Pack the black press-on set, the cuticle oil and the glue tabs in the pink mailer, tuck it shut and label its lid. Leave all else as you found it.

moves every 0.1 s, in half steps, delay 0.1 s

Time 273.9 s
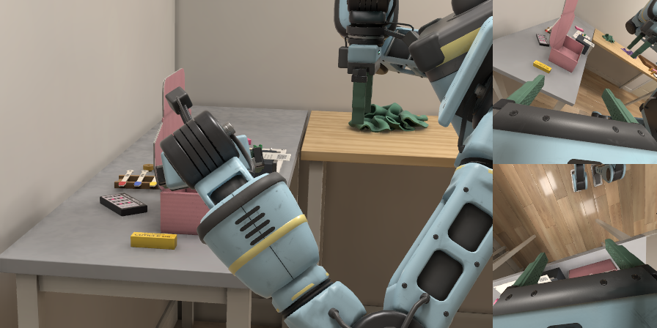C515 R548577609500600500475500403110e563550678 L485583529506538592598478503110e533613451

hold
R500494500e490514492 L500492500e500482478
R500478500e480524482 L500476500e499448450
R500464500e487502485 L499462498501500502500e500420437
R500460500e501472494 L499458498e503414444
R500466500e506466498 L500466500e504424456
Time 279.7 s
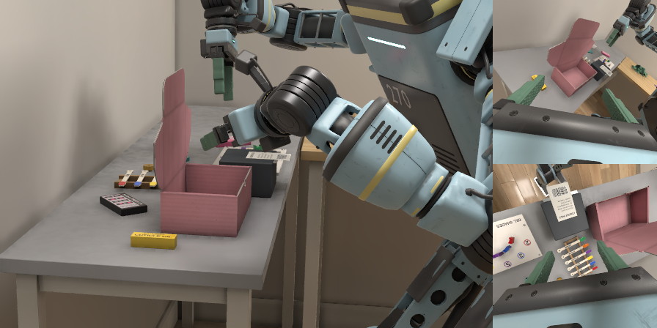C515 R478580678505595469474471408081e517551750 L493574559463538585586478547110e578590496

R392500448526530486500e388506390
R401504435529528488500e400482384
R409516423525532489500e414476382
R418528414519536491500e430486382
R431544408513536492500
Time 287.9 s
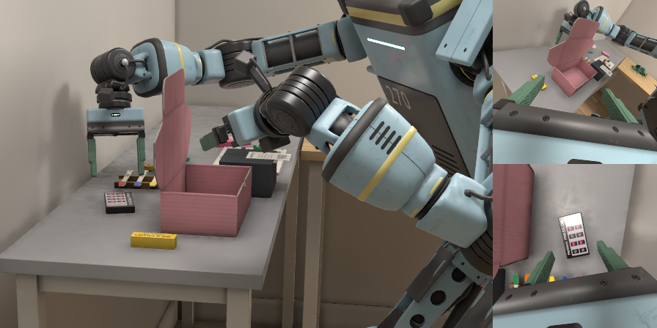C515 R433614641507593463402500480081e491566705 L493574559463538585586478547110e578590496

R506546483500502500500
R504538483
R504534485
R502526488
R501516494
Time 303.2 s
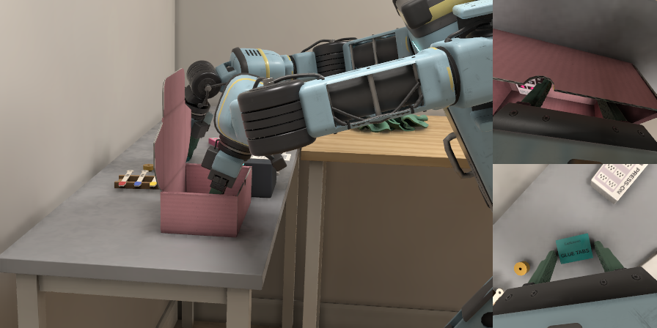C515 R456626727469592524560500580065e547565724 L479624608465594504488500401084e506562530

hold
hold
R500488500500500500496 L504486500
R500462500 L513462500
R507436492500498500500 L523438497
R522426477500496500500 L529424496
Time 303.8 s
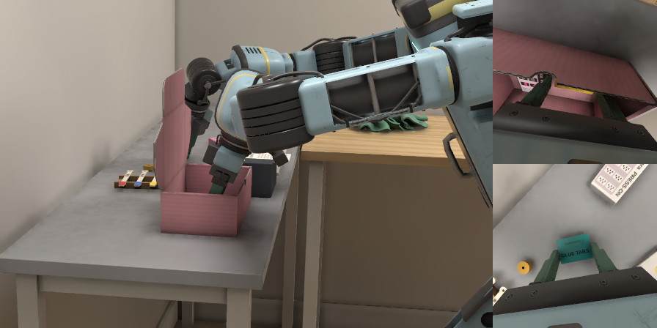C515 R456620726469592524560500580059e548563726 L481618608465594504487500401084e505558529

R540428456500492500500 L527420486501494497500
R558436438500488500500 L518422466505484493500
R569444425499486498500 L507428440510470485500
R571448417499486498500 L494434412514454479500
R567452413499486498500 L483438400517444477500e527474409
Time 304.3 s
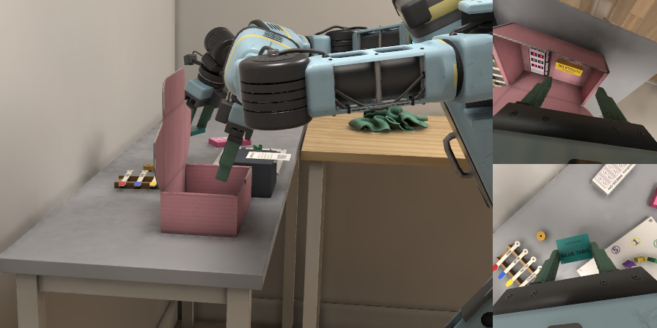C515 R470603711466592520552500586059e556558734 L486598598472596504504506400084e506550517

R561456406500484500500 L473436401519436476500
R555462399500484500500e488488495 L462434416515430476500
R549470392499484498500e473490483 L450436436511428478500
R538480387499482498500 L443444465509428479500
R528490381499482498500 L438454494509426479500
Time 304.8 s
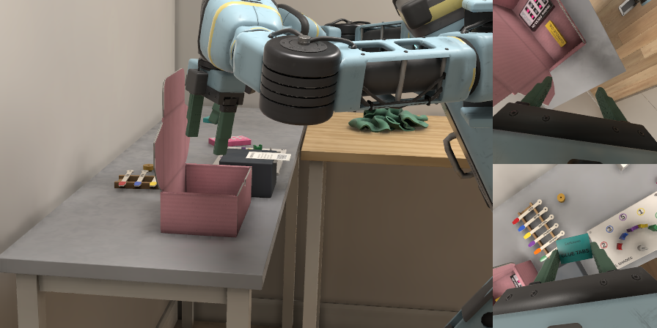C515 R485592684463592515539500592059e552556731 L476580576489599506564512424084e511543504

R517500378499482498500 L438468524510426481500
R505508377500484500500 L439482548512428480500
R495518380500484500500 L448490555511438483500
R487524382500484500500e441514418 L461496546510454488500
R485528386500484500500e448512419 L476498528506470494500
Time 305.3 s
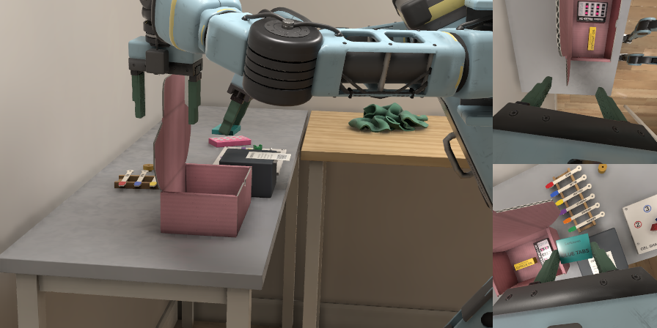C515 R487595652462592509523500597059e535560712 L460574585502599513598501479084e505540520

R481528395498486501500e456512421 L490500512504488498500
R484526414498488501500
R489516440
R495508469500496500500
R498504488
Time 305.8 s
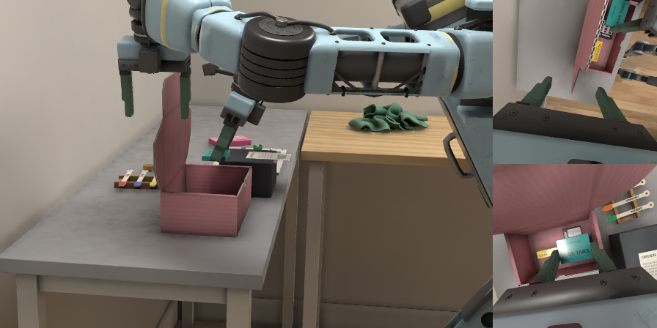C515 R483601629461592505514500599059e527562696 L458573587502599516599500488084e505540522

hold
hold
hold
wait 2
R498522501499500498500
R496546500499500494500
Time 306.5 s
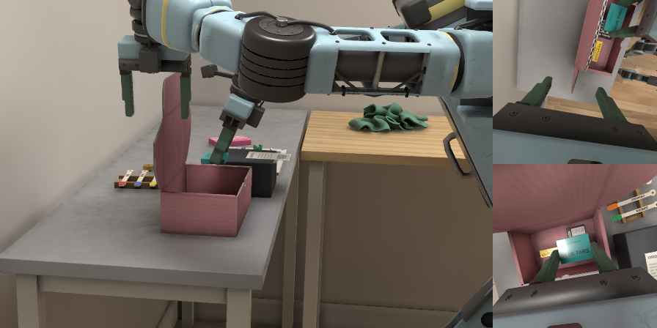C515 R482603628462592505513500599059e527563696 L458574587502599516599500487084e505540522

R494560501499500494500
R496560500498500496500
R498552501499500498500
R500542500
R500532500
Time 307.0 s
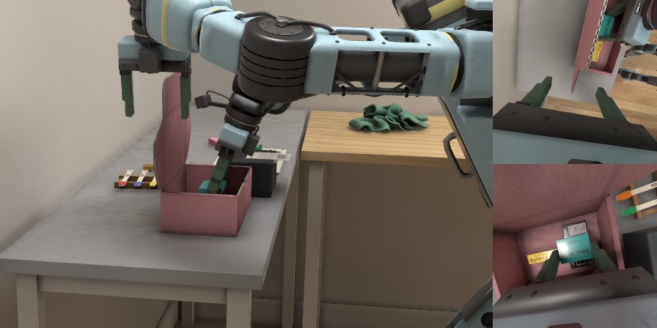C515 R481617628465594504513500599059e530570696 L458574587502599516599500487084e505540522

R500524500
R500512500
hold
hold
hold
R500500500500500500515
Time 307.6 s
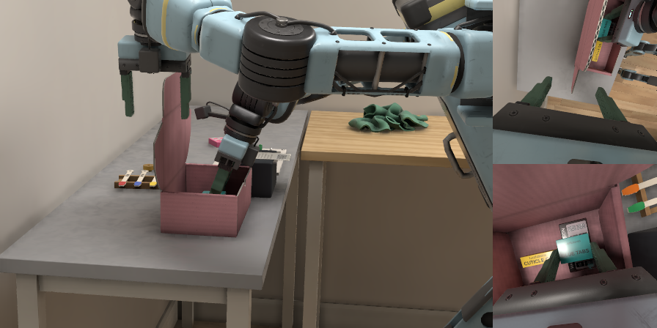C515 R481620628465594504513500599059e530571696 L458574587502599516599500487084e505540522

hold
hold
hold
R504488500
R512466498
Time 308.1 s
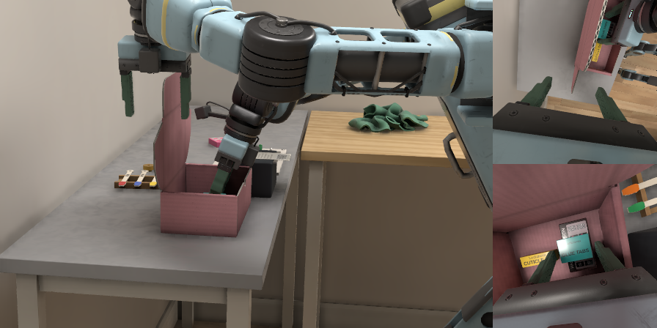C515 R482620628465594504513500599074e530571696 L458574587502599516599500487084e505540522

R520442499500498500500
R527430499
R523424510501490497500
R517422527503474496500e502450538
R507420548504456495500
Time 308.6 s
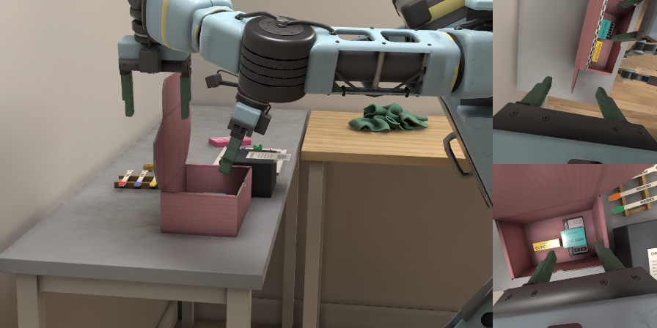C515 R487601631466594502503500600074e529562701 L458574587502599516599500487084e505540522

R500420564505442493500
R492424566506434490500
R482430555506432490500
R472440542505430493500
R463450529505430493500
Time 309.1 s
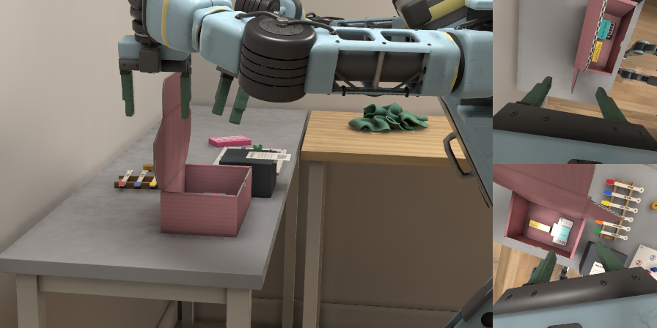C515 R485583645474596490452496588074e534551713 L458574587502599516599500487084e505540522

R458462520507430492500
R454470515507430492500
R452480516505430493500
R454490515505432493500
R459496513505440493500
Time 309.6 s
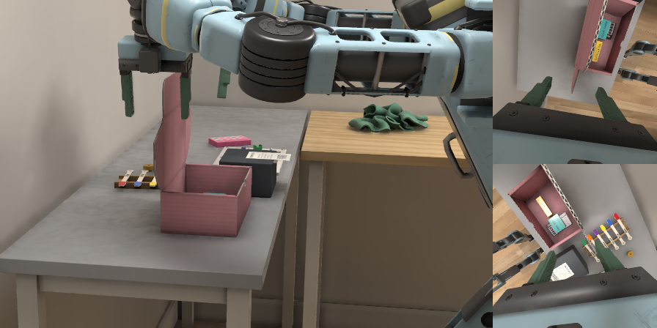C515 R472574651493598484406499534074e530543707 L458574587502599516599500487084e505540522

R470498507504456495500
R482500505502472499500
R493500504
hold
hold
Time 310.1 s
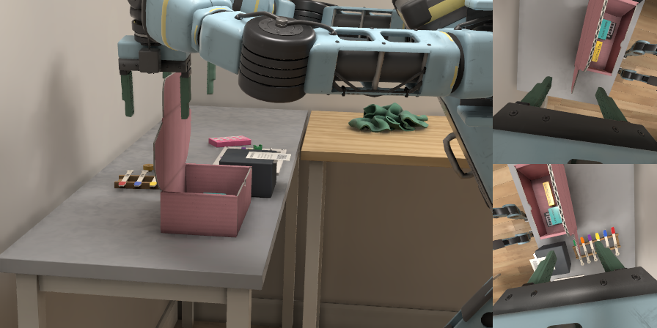C515 R467574652498599484401500512074e527542703 L458574587502599516599500487084e505540522

hold
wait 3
R497516499500500500460 L501516502500500500460
R496534500500502500460 L503532501500500500460
R496542500500502500460 L504542503500500500460
R496540497500500500466 L502538504501500502463
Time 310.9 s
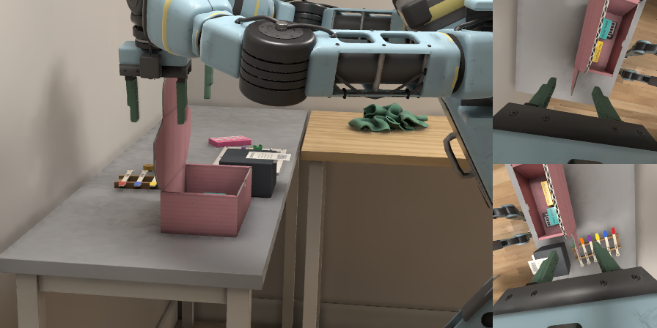C515 R467577652498599484401500513059e527544703 L459577588502599516599500487061e505542521

R498536496500500500500 L502534504
R498530496 L502528504
R498516496 L500518504
hold
L500500500
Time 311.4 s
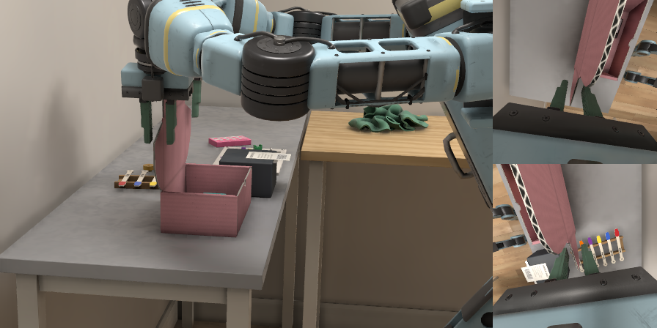C515 R466586651498599485401500513025e528548703 L459585589502599516599500487024e505546521

hold
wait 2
R501500502500500500475 L500500500500500500475
hold
R500500500
hold
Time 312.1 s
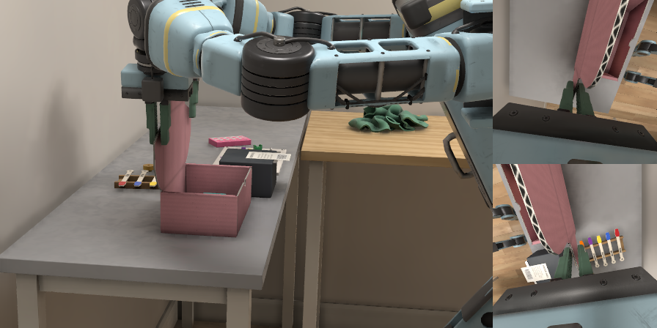C515 R466586651498599485401500513005e528548703 L459585589502599516599500487002e505546521

hold
hold
R502500499500506500500 L502500499500496500500
R504500498500514500500 L503500501498486501500
R506500499500524500500 L504500500498476501500
R508502498502532499500 L507500501499468498500
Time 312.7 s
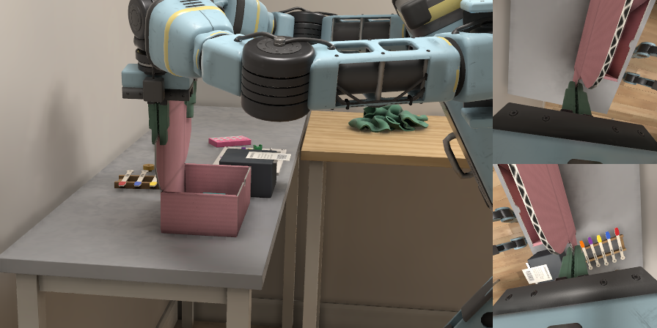C515 R467586651496599485402499520002e528548704 L460585589501599516600500494002e505547520

R508502498502536499500 L507500501499464498500
R507502496502536499500 L507498501497464499500
R507502496502536499500 L508500502498464501500
R507502496502538499500 L508500502498464501500
R505502497502538499500 L506500503499464498500
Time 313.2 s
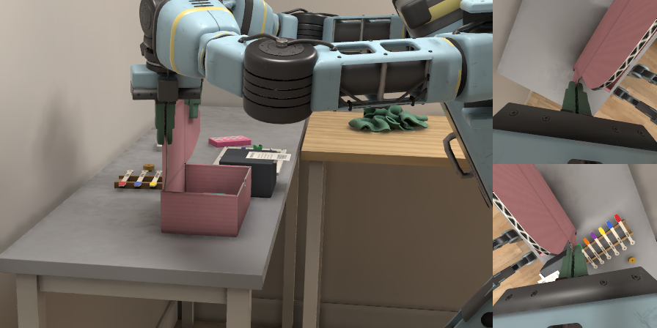C515 R469586650491599487414500551002e529549706 L462585589496599515596500527002e506547518

R505502497502536499500 L506500503499462498500
R504502495502536499500 L506500503500462500500
R504502495500538500500 L506500503500464500500
R504502495500538500500 L506500503500464500500e500492500
R504502495500538500500 L507500505500462500500
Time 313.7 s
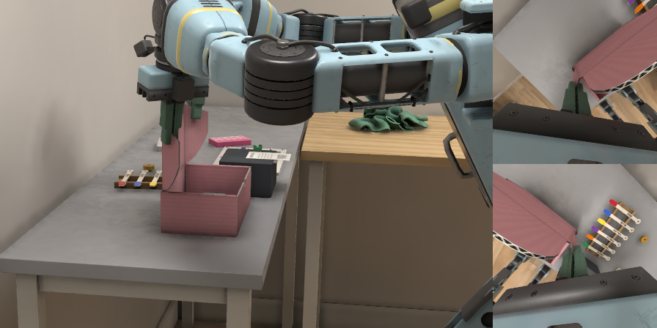C515 R470586649488599490437500577002e530549706 L463585590491599513582500558002e506547517

R504502495501538502500 L507500505501462502500
R506502494502536504500 L507502505501464502500
R506502494502536504500 L507502505502464504500
R508504494500536504500 L509502504500464504500
R511504494499536507500 L511502503501464506500
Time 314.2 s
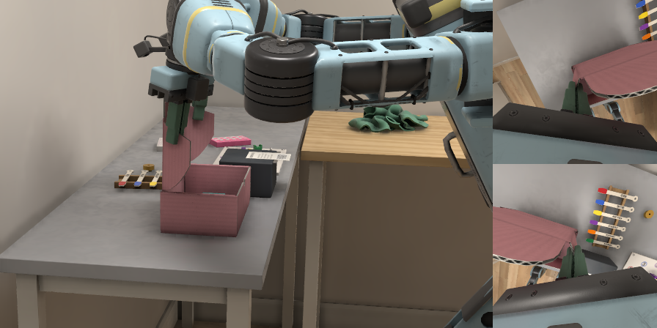C515 R472586647482598495466499594002e529550706 L466585591484598509557501582002e506547518

R511506494500536509500 L514502504504464507500
R511506494499536512500 L514504504505464509500
R512508493499536514500 L514506504507466512500
R515508494498532517500 L515506503506468515500
R518510495499530519500 L519508501508470519500
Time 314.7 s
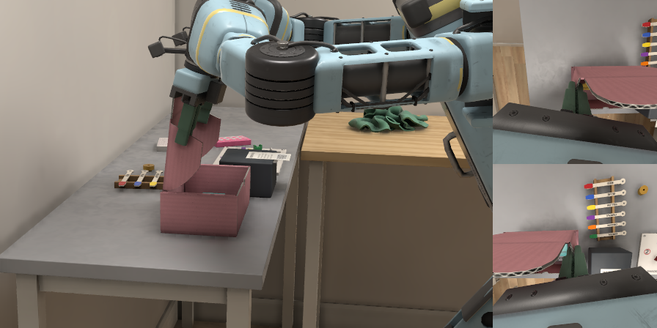C515 R475587645470596501498498600002e530552707 L469586593471595507528502596002e506548516

R519514497500526525500 L521512500509474522500
R521518498500522530500 L523516497510480527500
R524522499501516531500 L525520496509484529500
R525526500503510532500 L525524496507490530500
R523528501504506534500 L524528494506494533500
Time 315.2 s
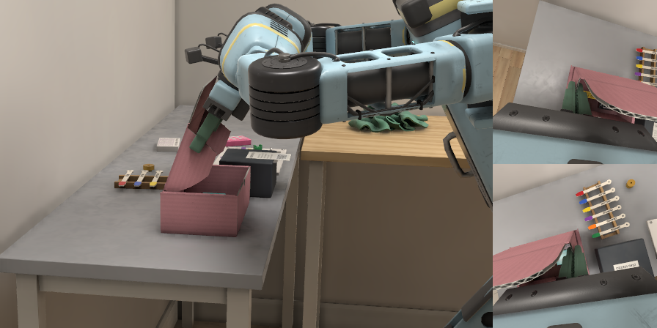C515 R481590642446584507516502599002e533557710 L475590593446584507510499600002e508553513

R522532502504504534500 L523530492505498531500
R520532503506502533500e511526508 L520532491503500532500e510526488
R518534504509500534500e507516505 L519534492503502532500
R514530501508500528500e496492497 L516530496503502528500e501510502
R508524502507500521500e481454490 L512524496501500520500e489468513
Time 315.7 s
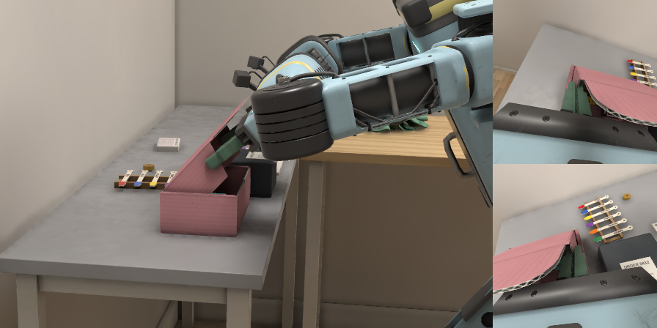C515 R486596642423563510515504599002e536563712 L481596593423563510511497599002e510560511

R505522497504500516500e465416473 L511522503502502512500e477424533
R505520497505500513500e456388451 L511520503501502511500e470388559
R506520499505500513500e454380427 L512522501499502512500e473374589
R505520502507498512500e459388406 L511522499499504512500e484382603
R503516505506500511500e472416413 L506516494498502510500e494410596
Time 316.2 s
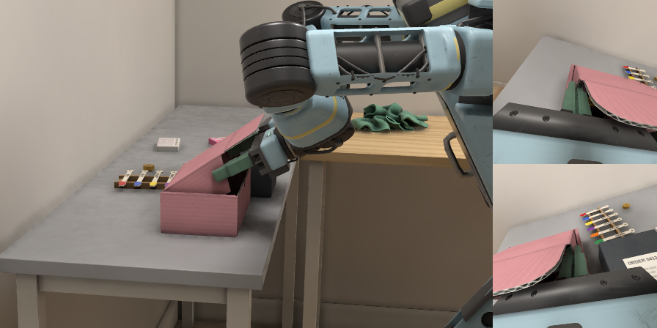C515 R489602641412546511514504599002e525535697 L483601592411545511511498599002e503533530

R498508505e488458452 L502510495e502454551
R498504505502502499500
hold
hold
R500500500500500500500 L500500500500500500500
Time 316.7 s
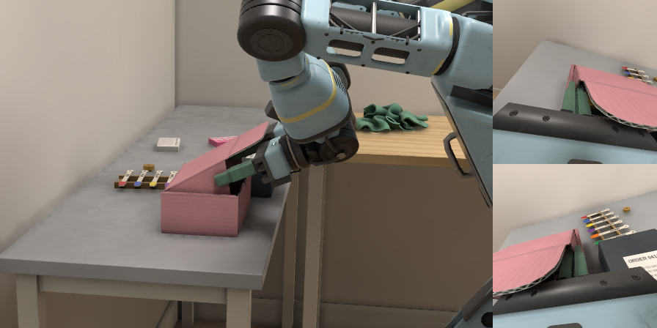C515 R490603641410542511513502599002e523530691 L484602592410541511512499599002e504527537

hold
hold
hold
R498500501500500500518 L500500500500500500518
hold
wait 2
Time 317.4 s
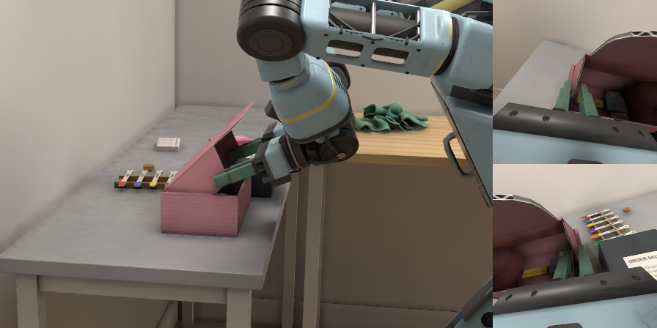C515 R489603642410542511513503599020e524529691 L484602592410541511512499599020e504528537

R506498499502502499500 L506498499501500497500
R529488498 L530490493
R544482506503502494500 L544482486504500491500
R536482530508502480500 L533482476515496474500
R522488554514502466500 L513484468526494459500
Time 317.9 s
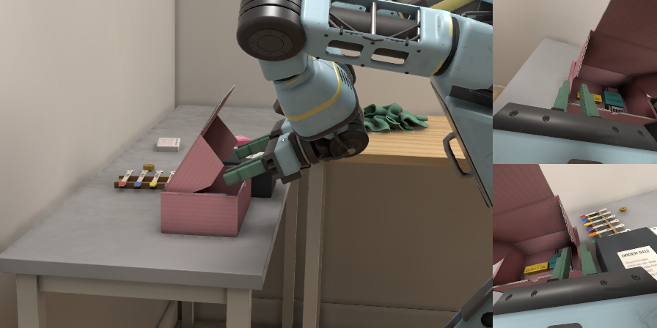C515 R496600643412546513514500599020e525526694 L490600590412547512511495599020e505525530

R512492573519502451500e552420568 L500488466530492450500e540456370
R505496583520502444500e564434582 L496488466533492446500e555480360
R495496584516502440500e571476600 L493486470536492445500e563500358
R479498577507498440500e567514600 L492484472538492444500
R447500562491492444500e555524577 L491478480539492445500
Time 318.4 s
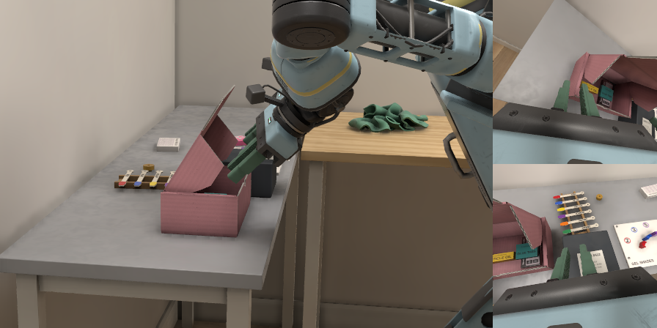C515 R497598663442578522509479597020e541516717 L490596581441577525493464593020e520520495

R419504539473488453500e533524546 L494474492544492450500e555522424
R396506508456488469500e508530519 L493468504547492452500e545536435
R389510478449490480500e482544496 L492464511551490455500e534530457
R395510451451494481500 L493456522552490461500
R407514431455496479500 L494456528552490466500
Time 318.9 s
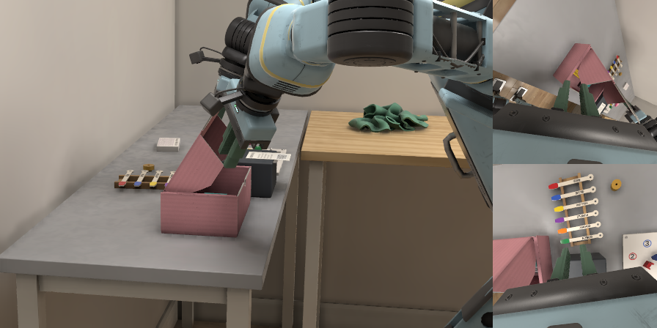C515 R475599667468594493498506600020e544523722 L488589580472580553467440573020e530525481

R430518406463498472500 L492460523551492464500
R450520388472500468500 L490462515551492459500
R468520379480502467500 L489464506549494456500
R478522382485502467500 L490466498547496457500
R489532397490502473500 L489466497546496455500
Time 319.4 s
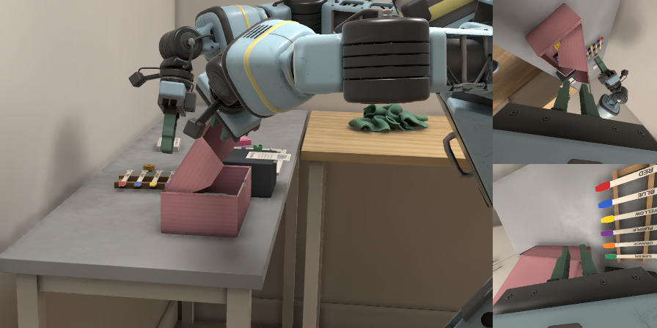C515 R456604640495592462506538592020e523541693 L485577585492551586435432534020e534540476

R495544414494502480500 L487468493546496455500
R500548441497502490500 L488472495538498464500
R505548463 L492480498527498474500
R504532486 L498488501515500485500
R503512496
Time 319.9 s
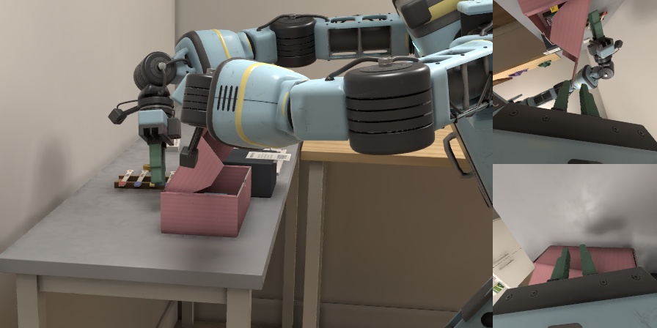C515 R455616623506591458511541591020e520550676 L482570584501521598415449511020e535549475

L500500500
hold
hold
hold
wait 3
R505500497497500499530 L504504516498498501510
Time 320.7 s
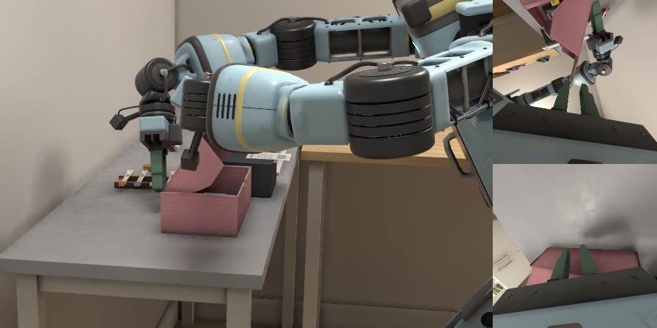C515 R455616623506591458511541591020e520550677 L482569584501520598414450511020e535549475

R512498496 L506508533499496503500
R514498497 L504508541
R512496498 L502508538
R512496498 L501508531498500501500
R512496496498500501500 L502506529
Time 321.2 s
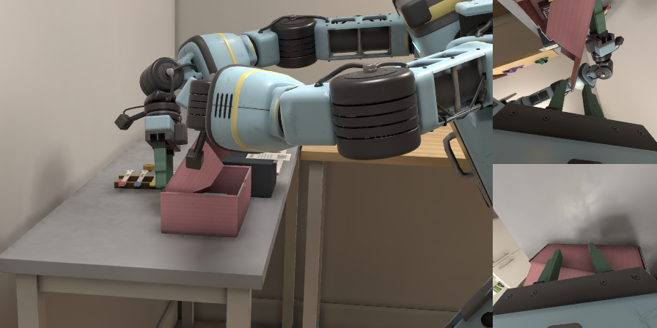C515 R459615622506590457512542590050e521549681 L483572593500521598415449510030e530550479

R508498498 L500502518
hold
hold
hold
hold
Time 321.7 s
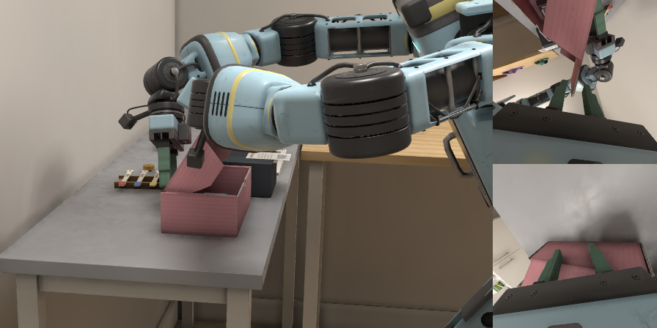C515 R460615622506590457512543590050e521548683 L483572595500521598415449511030e529550480

L500500500500500500470
hold
hold
hold
L500500500501500502500
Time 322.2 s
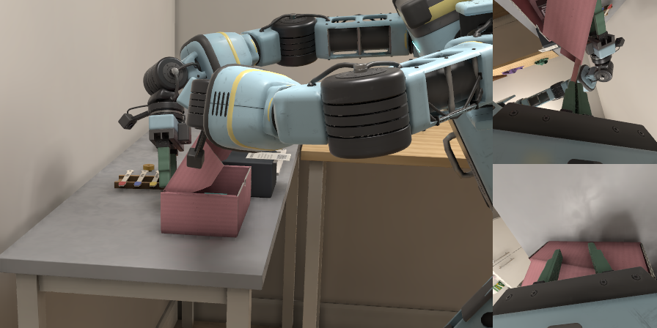C515 R460615622506590457512543590050e521549683 L483572595500521598415449511002e529550480

L504504498501500515500
L508508498503500532500
L511512499505500545500
L513516500506500554500
L512518498506500558500
